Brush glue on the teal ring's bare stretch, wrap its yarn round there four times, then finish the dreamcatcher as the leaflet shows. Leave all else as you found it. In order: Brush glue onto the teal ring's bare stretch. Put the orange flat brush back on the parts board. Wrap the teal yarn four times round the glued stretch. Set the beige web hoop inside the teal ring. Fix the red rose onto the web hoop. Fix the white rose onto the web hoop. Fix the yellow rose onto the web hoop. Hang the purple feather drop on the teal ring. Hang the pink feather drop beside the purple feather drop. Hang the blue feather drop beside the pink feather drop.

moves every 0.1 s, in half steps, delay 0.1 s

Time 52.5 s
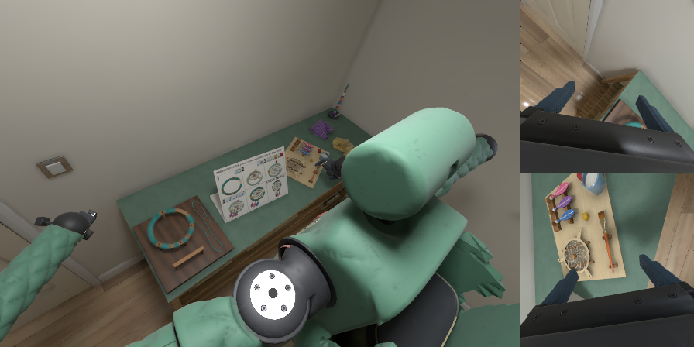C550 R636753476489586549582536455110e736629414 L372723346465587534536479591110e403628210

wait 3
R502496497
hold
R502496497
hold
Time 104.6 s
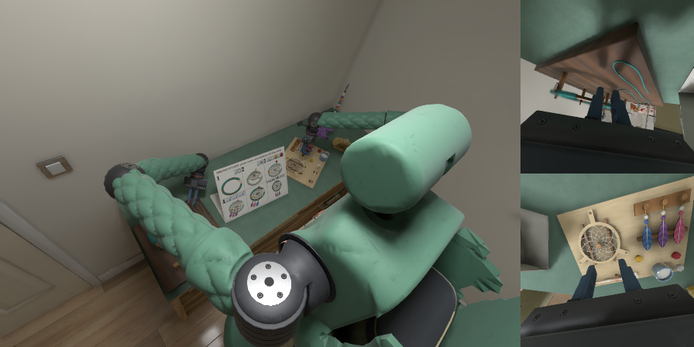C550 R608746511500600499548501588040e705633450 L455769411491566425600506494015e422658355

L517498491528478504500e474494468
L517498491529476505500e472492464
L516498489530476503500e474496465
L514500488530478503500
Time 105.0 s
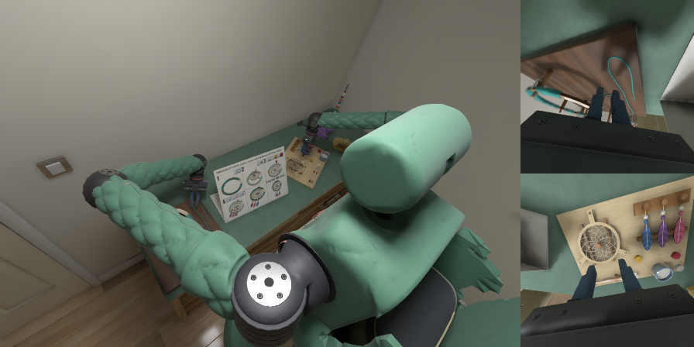C550 R608746511500600499548501588040e705633450 L459769409500581441599509512015e414655345

L513498490530478503500
L515500491529478502500
L515498491528478504500
L515498491529478505500
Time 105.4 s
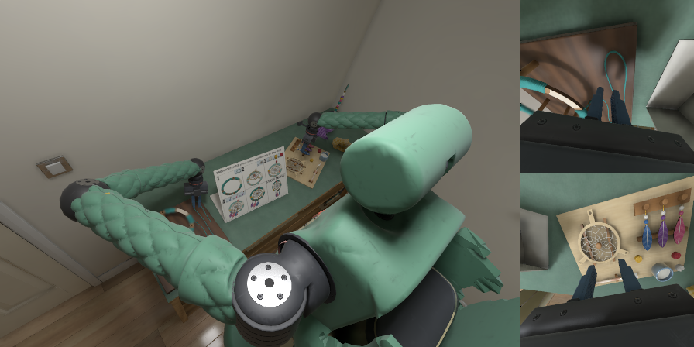C550 R608746511500600499548501588040e705633450 L462770408506592461595507531015e406653333

L515498491530476503500
L516498489530476503500
L516496489530478503500
L520498487528480504500e488508466
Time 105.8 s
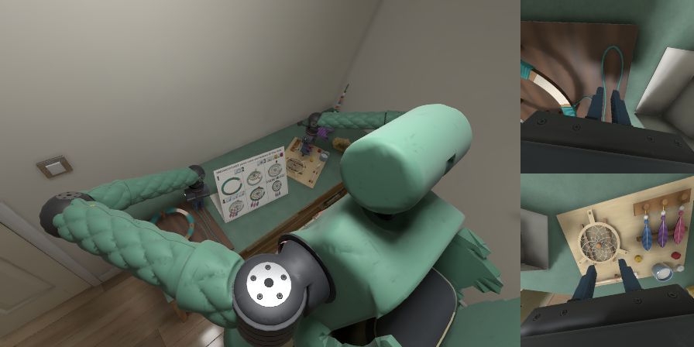C550 R608746511500600499548501588040e705633450 L465770406507598484588501548015e401653322

L526500482525480504500e492512471
L540504475519486502500e499518484
L545508471510494500500
L534508478504498501500
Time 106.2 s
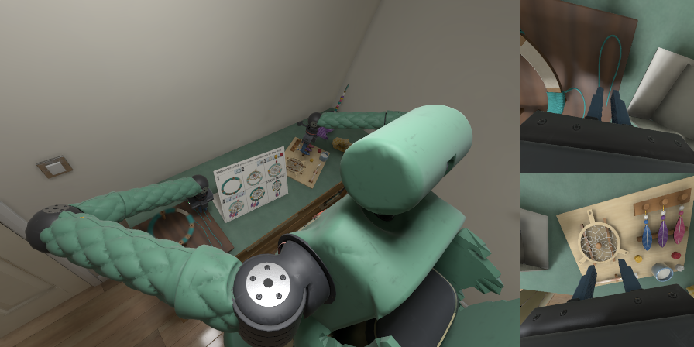C550 R608746511500600499548501588040e705633450 L471770403506600502581494559015e399655314

L518508486
hold
L501502496
hold
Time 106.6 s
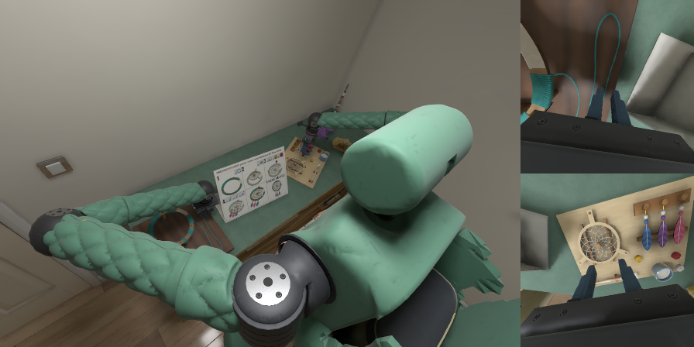C550 R608746511500600499548501588040e705633451 L476772400505600504580493560015e399658314

hold
L500510497495500506500
L498524496491500511500
L501526496494500508500
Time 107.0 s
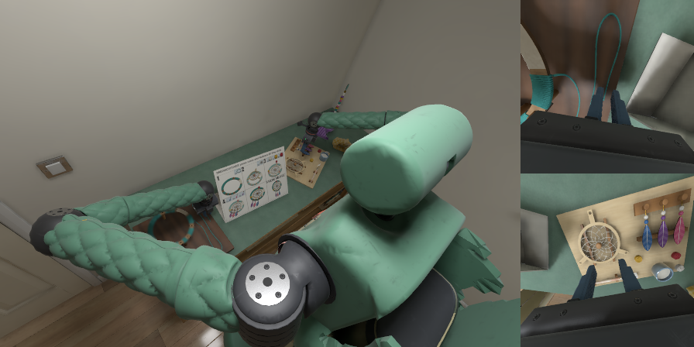C550 R608746511500600499548501588040e705633451 L476773400504600503580495560015e400658315

L500520497
L498516499
L498514496e508506516
Le506502515
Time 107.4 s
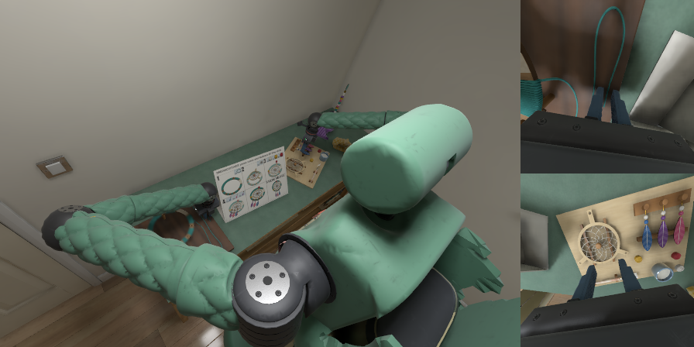C550 R608746511500600499548501588040e705633451 L476779400500600500580500560015e402661318

L500500497
L500500497500500500497
hold
hold
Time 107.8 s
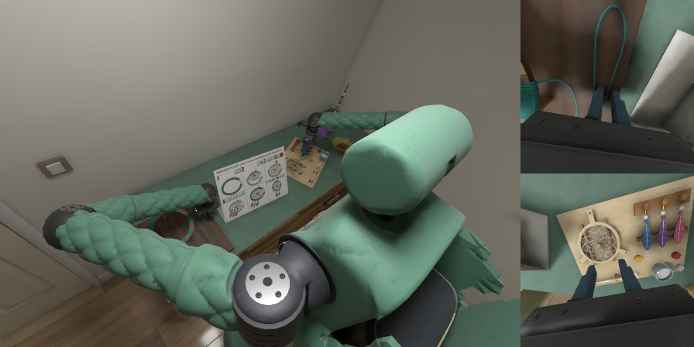C550 R608746511500600499548501588040e705633451 L476780400500600500580500560015e402661319

L500500497500500500497
hold
L500500497500500500497
hold
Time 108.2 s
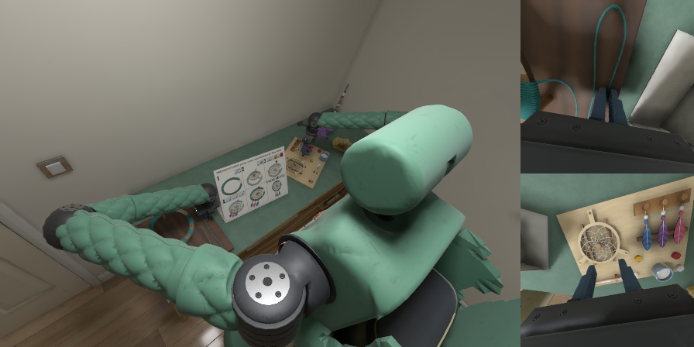C550 R608746511500600499548501588040e705633451 L476780400500600500580500560008e402661319

hold
hold
hold
L474480508500500500496
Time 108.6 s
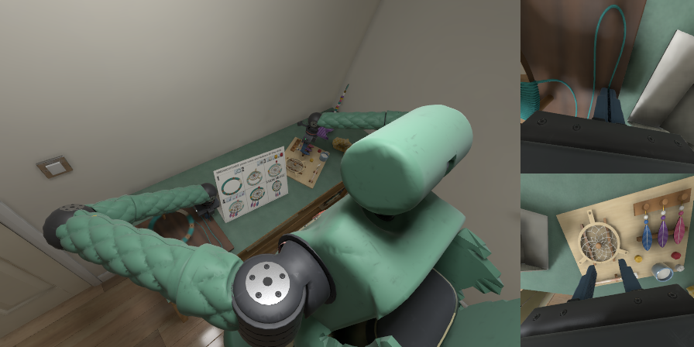C550 R608746511500600499548501588040e705633451 L476780400500600500580500560002e402661319

L450460519
L438450528494504498500
L438454528487510497500
L455466523481516495500e508470539
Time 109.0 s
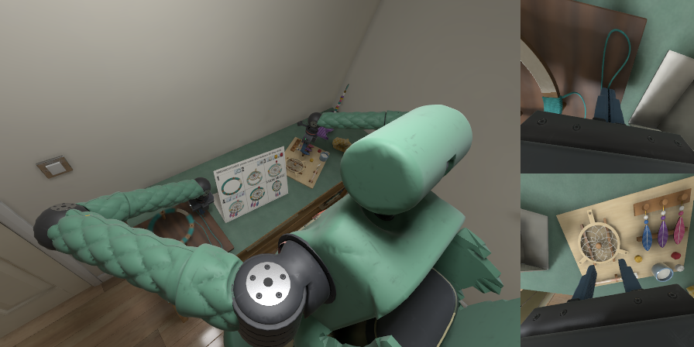C550 R608746511500600499548501588040e705633451 L467774404501600498581501559001e400656317

L477484513474520495500
L487492510471522495500
L492496507471522495500
L494496505470522492500
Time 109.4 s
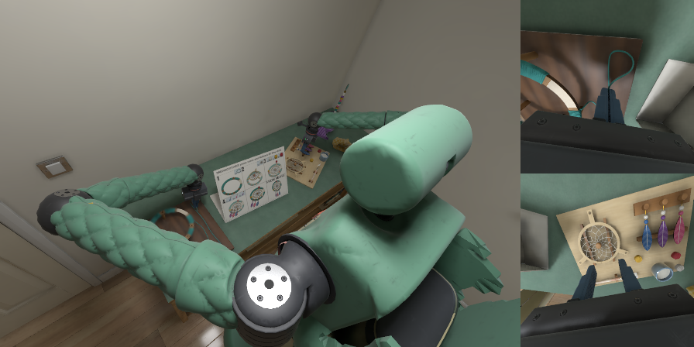C550 R608746511500600499548501588040e705633451 L460769408503598480588507546001e402651325

L494496505470522492500
L492498504471522495500
L491498505471522495500
L490496507471522495500
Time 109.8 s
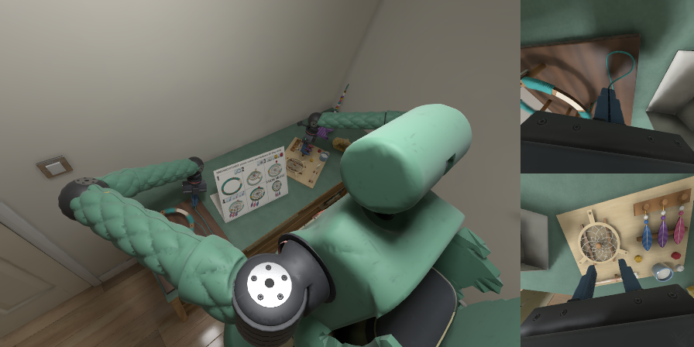C550 R608746511500600499548501588040e705633450 L459769410502591458595511529001e408652336

L490494507471520495500e547514567
L492496507471520495500e550514566
L492496507471522495500
L490496507472522494500
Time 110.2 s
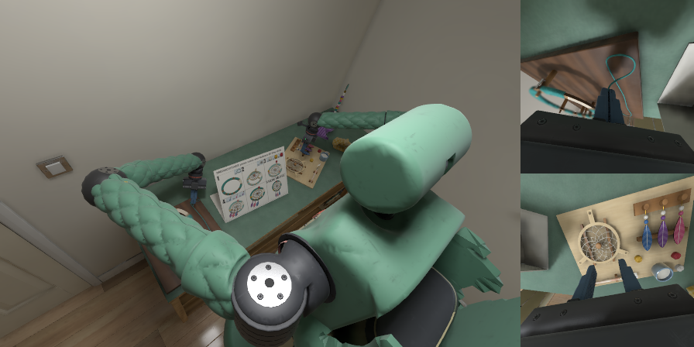C550 R608746511500600499548501588040e705633450 L456769412498579439599511511001e416654348

L488494506472522494500
L488496503471522495500
L487498500471522495500
L485502491471522495500
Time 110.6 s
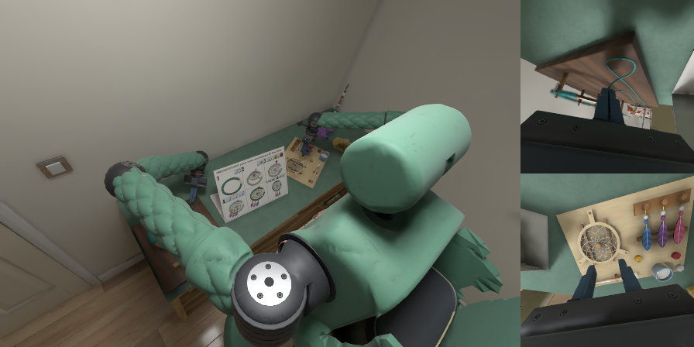C550 R608746511500600499548501588040e705633450 L454768414490564424600506492001e425658358

L483510477471520498500
L483520454474512500500e534532518
L482526435482506501500e514530501
L481526430489504501500e500528487
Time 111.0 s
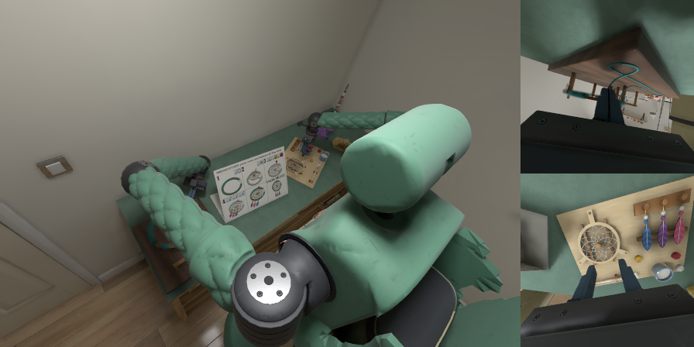C550 R608746511500600499548501588040e705633450 L451771409481547414598500479001e431663363

L484522432492502501500e495524484
L487512442
L489506449
L490502454
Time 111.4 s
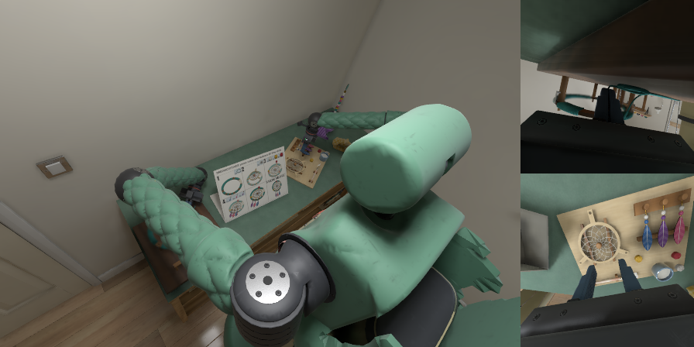C550 R608746511500600499548501588040e705633450 L447776395479541411597499477001e427665357

L490502457499498502514
L495500474
L499500489500500500500
hold
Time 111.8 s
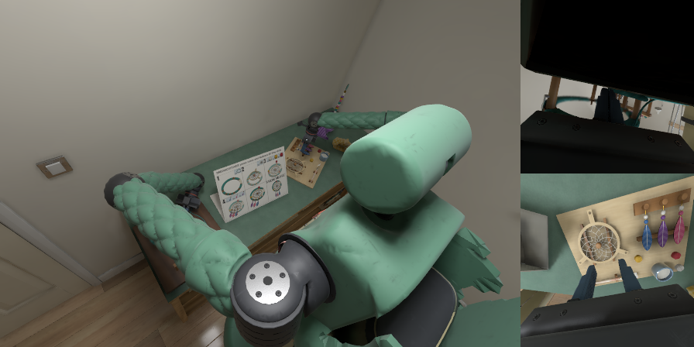C550 R608746511500600499548501588040e705633450 L445777387480540411597500478003e423665352

hold
hold
hold
L506484528503500500500
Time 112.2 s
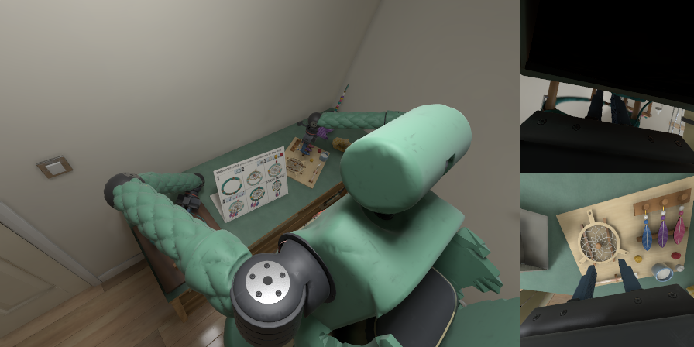C550 R608746511500600499548501588040e705633450 L446777387479541411597500477015e423665352

L513468558507500498500e531490542
L518458572512500497500
L516456568518500496500
L510458546528500494500
